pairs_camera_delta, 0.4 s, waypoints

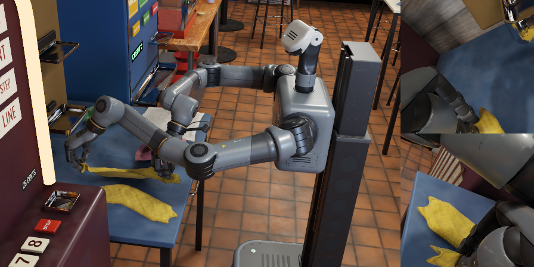R -105 129 1557, -4 88 48, -62 36 -70, 0, tips 16 35 125, 24 51 125, 6 52 126, -13 48 121. L -401 97 1597, -4 88 47, 94 -12 31, 0, tips 16 -36 124, 24 -49 124, 6 -49 125, -13 -48 121. Base. Camera 1705, 3 -88 -48

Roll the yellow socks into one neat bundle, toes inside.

R: position x=-2 y=+2 z=-22 thumb thumb_x=+5 thumb_y=+37 thumb_z=-18 index index_x=-2 index_y=-23 index_z=-11 middle middle_x=+0 middle_y=-12 middle_z=-6 ring ring_x=+0 ring_y=+0 ring_z=+0 | L: position x=-3 y=+1 z=-23 thumb thumb_x=+6 thumb_y=-35 thumb_z=-17 index index_x=-2 index_y=+21 index_z=-10 middle middle_x=+0 middle_y=+11 middle_z=-6 ring ring_x=+0 ring_y=+0 ring_z=+0 | base forward=+0 left=+0 turn_left=+0.0
